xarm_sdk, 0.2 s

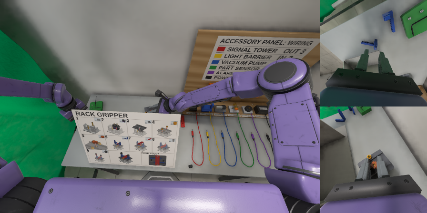R 484 61 917, 16 71 -68, 98 -22 0, 22. L 405 392 932, -12 -17 -98, 83 -55 0, 31. Base. Head 1 58. Camera 119 2 1538, 54 1 -84, 3 -100 0
right.set_servo_cartesian([483.7, 60.6, 917.3, 179.8, -47.1, 77.6])
right.set_gripper_position(203)
left.set_servo_cartesian([404.9, 392.5, 931.7, -179.8, 12.1, 56.6])
left.set_gripper_position(277)
base.move(0.0, 0.0, 0.0)
head.move(1.5, 57.5)

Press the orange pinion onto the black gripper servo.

right.set_servo_cartesian([483.6, 60.3, 913.0, 179.7, -47.1, 77.6])
right.set_gripper_position(0)
left.set_servo_cartesian([404.9, 392.5, 931.6, -179.8, 12.1, 56.6])
